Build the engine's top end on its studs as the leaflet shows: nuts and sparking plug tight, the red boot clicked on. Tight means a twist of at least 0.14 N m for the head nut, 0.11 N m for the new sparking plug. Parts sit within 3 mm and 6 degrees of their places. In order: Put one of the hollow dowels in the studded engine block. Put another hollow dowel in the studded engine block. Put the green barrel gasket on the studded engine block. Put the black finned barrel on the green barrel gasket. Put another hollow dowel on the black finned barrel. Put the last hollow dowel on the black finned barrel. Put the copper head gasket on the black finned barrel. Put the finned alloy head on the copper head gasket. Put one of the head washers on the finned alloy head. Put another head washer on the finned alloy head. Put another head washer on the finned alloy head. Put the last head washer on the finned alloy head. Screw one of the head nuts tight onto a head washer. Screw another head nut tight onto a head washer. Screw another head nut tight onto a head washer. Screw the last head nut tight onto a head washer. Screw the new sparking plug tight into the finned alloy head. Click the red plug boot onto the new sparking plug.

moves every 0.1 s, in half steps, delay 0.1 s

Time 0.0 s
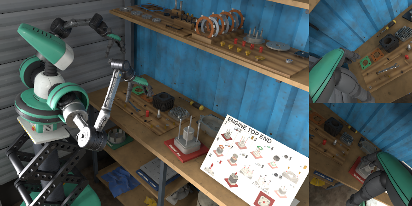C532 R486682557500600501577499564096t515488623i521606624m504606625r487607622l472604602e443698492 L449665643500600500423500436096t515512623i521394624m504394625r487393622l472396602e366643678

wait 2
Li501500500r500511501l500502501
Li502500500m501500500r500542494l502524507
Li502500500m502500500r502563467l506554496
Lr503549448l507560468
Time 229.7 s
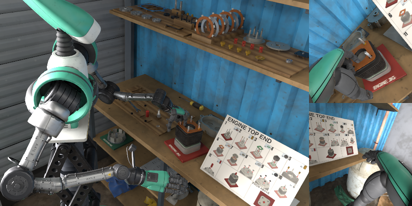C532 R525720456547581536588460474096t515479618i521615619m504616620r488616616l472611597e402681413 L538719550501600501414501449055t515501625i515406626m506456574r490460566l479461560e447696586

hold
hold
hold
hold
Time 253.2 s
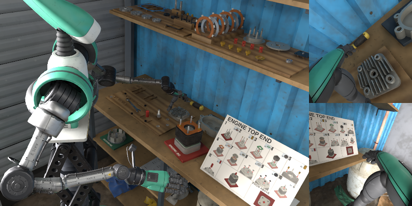C532 R524720456547581536588460474096t515479618i521615619m504616620r488616616l472611597e402681413 L545745637501600502426502432096t515531612i521376612m504376615r488377611l471383592e442685612

L506510492t500498502i500503501m500501500r500502502
L508512491t500503498i500503501m500501500
L508512488i500502502m500501501
L508512491t500499500i500501501
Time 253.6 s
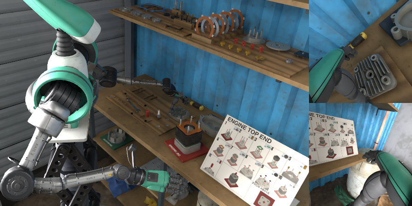C532 R524720456547581536588460474096t515479618i521615619m504616620r488616616l472611597e402681413 L547747635501600502426502432096t515525617i521383617m504382618r488382616l472386595e443686610

L508512491t500496502i500499499m500499500
L508514491t500495502i500502501m500502501
L506518492t500499500i500500501m500501500
L503526497t500500501
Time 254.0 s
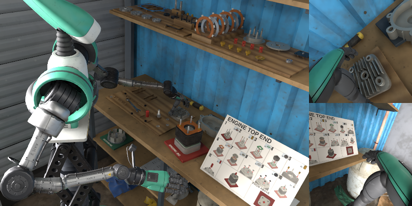C532 R524720456547581536588460474096t515479618i521615619m504616620r488616616l472611597e402681413 L549751633501600502426502432096t515522617i521385618m504384620r488383616l472386595e446686608

L502526499t500501500
L500522497m500499500
L500514500
Li500500499
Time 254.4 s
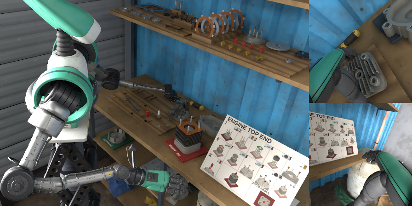C532 R524720456547581536588460474096t515479618i521615619m504616620r488616616l472611597e402681413 L549755633501600502426502432096t515522617i521384619m504384620r488383616l472386595e447686606

hold
L499500498
hold
Lt500494503i500505503m500506503r500507504l500505504
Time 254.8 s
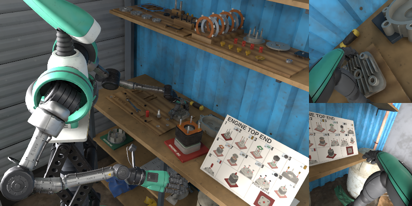C532 R524720456547581536588460474096t515479618i521615619m504616620r488616616l472611597e402681413 L549756633501600502426502432096t515523617i521384618m504383620r488383616l472386595e448686606

Lt500489506i500511507m500512506r500513506l500510507
Lt500489506i500511506m500512505r500514505l500510507
Lt500492503i500505502m500512502r500512502l500510506
Lt500493502i500506502m500499500r500502501l500503502
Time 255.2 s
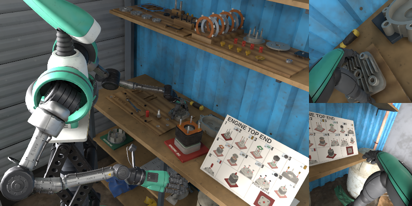C532 R524720456547581536588460474096t515479618i521615619m504616620r488616616l472611597e402681413 L549756633501600502426502432096t515515622i521390622m504394625r488394621l472396603e448686606

Lt501477505i499512504m500502501r500503501
Lt501463504i499518505m500507501r500506501
Lt501459503i499522505m500511501r501507502
Lt502462502i499523505m500511501r501508502
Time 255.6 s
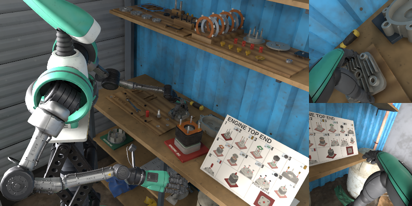C532 R524720456547581536588460474096t515479618i521615619m504616620r488616616l472611597e402681413 L549756633501600502426502432096t514509623i522391623m504394625r487394621l472398604e448686606

Lm500512501r501509502
Lt503463502r501508502
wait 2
L500498500
L500492500
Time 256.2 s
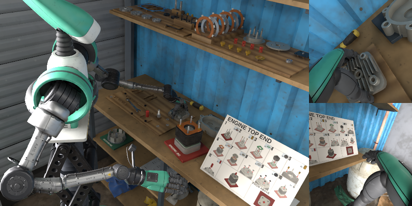C532 R524720456547581536588460474096t515479618i521615619m504616620r488616616l472611597e402681413 L549756633501600501426502433096t514509623i522393623m504394625r487394622l472398604e447686606

L501480502
L503470500
L502474499502500499500
L499482498
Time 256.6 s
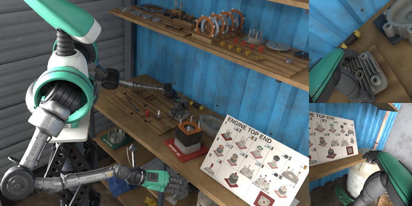C532 R525720456547581536588460474096t515479618i521615619m504616620r488616616l472611597e402681413 L549753633501600501426501432096t516509624i521394623m503395625r487396622l472398604e447686607

hold
L501494502
hold
Lt499463502i498520504m501510500r501505501
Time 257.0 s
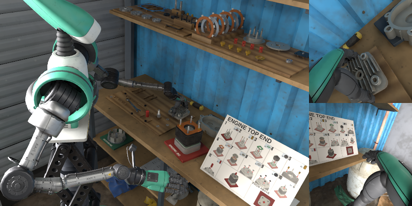C532 R524720456547581536588460474096t515479618i521615619m504616620r488616616l472611597e402681413 L549751633501600501426502432096t517509624i521394623m503395625r487396622l472398604e446686608

hold
hold
L499494498
L497494497
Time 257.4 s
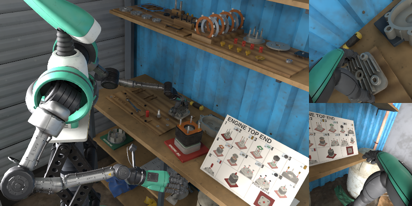C532 R525720456547581536588460474096t515479618i521615619m504616620r488616616l472611597e402681413 L549751633501600501426502432096t516509624i521394623m504395625r487396622l472398604e446686608

L499494498
Lt498463502r501506501
hold
hold
L500488497
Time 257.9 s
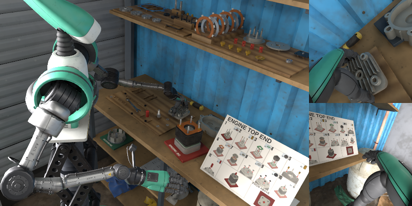C532 R525720456547581536588460474096t515479618i521615619m504616620r488616616l472611597e402681413 L549751633501600501426502432096t515509624i521394623m504395625r487396622l472398604e446686608

L499478493
L500460487500502500500e492494515
L499444477t498463502i499519504m502511501
L503428463500504500500
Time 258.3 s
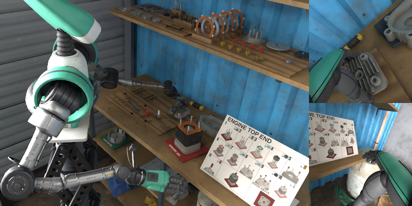C532 R525720456547581536588460474096t515479618i521615619m504616620r488616616l472611597e402681413 L549747631501600501426502433096t515509624i521394623m504395625r487396622l472398604e445686609

L504422449
L505418438500506503500
L504422428500508503500
L505428420498508501500
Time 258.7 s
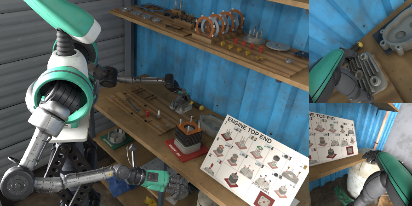C532 R525720456547581536588460474096t515479618i521615619m504616620r488616616l472611597e402681413 L549732622501600502424502435096t514509624i521394623m505395625r488395622l472398604e444685610

L504436415498508501500
L504438412498508501500t500463502m500511501
L506440411500510503500e529496481
L507438410500510503500e533492480
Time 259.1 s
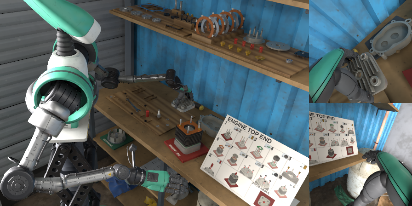C532 R525720456547581536588460474096t515479618i521615619m504616620r488616616l472611597e402681413 L550719605500600501420501440096t514509624i521394623m504395625r488395622l472398604e447686607

L506440408498510501500e536492475
L505440410498508501500
L504444412498508501500t501463502
L506454411498508501500
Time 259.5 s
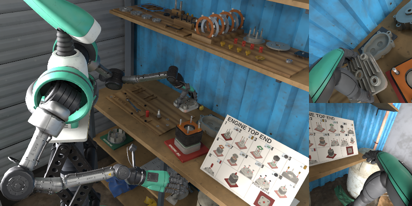C532 R525720456547581536588460474096t515479618i521615619m504616620r488616616l472611597e402681413 L551707586499600501416500445096t514509624i521394623m504395625r488395622l472398604e454685602

L504470412500508503500
L504486421500508503500
L504498436500508500500
L501506457
